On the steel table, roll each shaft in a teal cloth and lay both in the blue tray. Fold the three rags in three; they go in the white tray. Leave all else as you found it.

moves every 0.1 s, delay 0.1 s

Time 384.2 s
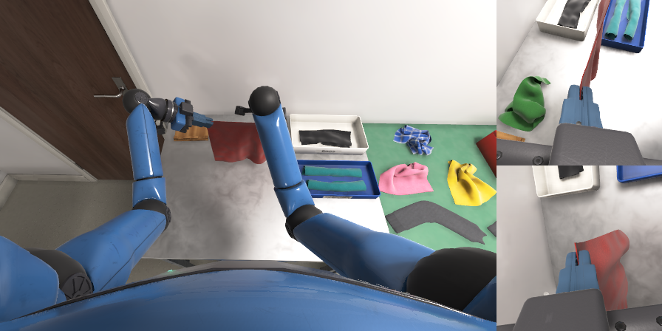C560 R522650376522587545506544411002e536641287 L467650376576561521515514402002e437641290 E500560

hold
hold
hold
hold
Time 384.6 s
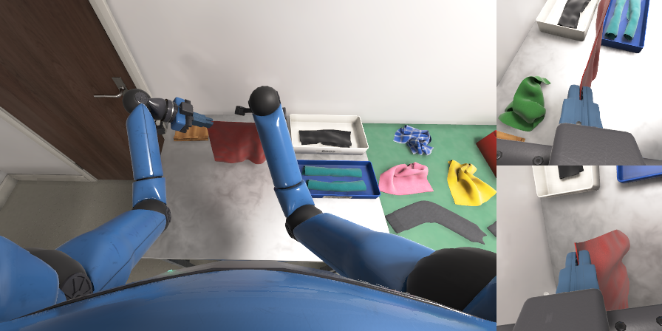C560 R522650376522587545506544411002e536641287 L467650376576561521515514402002e437641290 E500560

hold
hold
hold
hold
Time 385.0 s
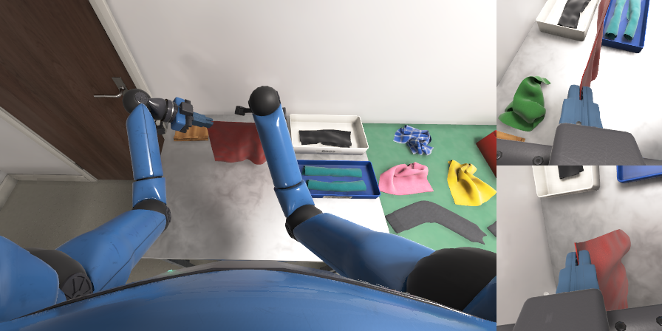C560 R522650376522587545506544411002e536641287 L467650376576561521515514402002e437641290 E500560

hold
hold
hold
hold
R501507499502503498500 L499509499504502504500
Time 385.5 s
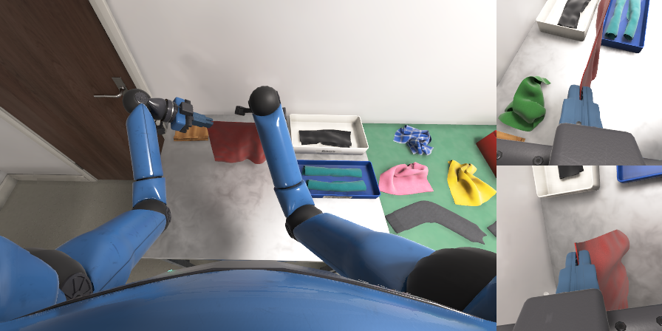C560 R522650376522587545506544411002e536641287 L467650376576561521515514402002e437641290 E500560

R502514498504506496500 L499517498508506507500
R502518496505506495500 L498521497509507508500
R502520495506505496500 L498523495509506508500
R502519492505503498500 L498521492507504506500
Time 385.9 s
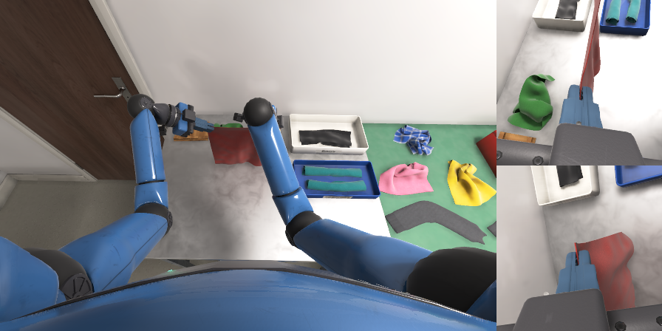C560 R522657375529583548502549413002e536643283 L467657375573565521504527404002e438642288 E500560

R502516488504502499500 L498518489504501503500
R502514483504501499500 L498516484503499501500
R502514479504500499500 L499516480503499501500
R502514478503500499500 L498515478503499501500
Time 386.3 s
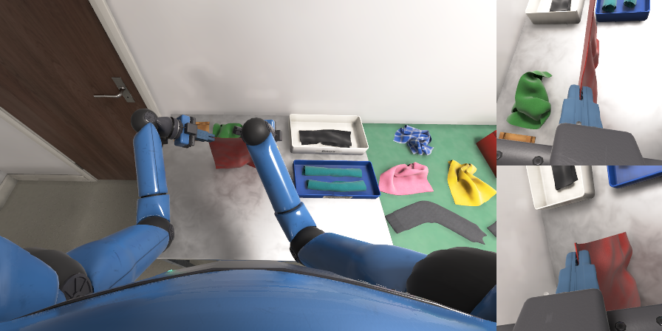C561 R522663370531580552501554416002e538647275 L467663370572565524501533406002e439646280 E500560

R502514478503501499500 L498515477503499501500
R502514478 L498515479502499501500
R502515479501500499500 L498516481501499501500
R502514481 L499516481501499501500
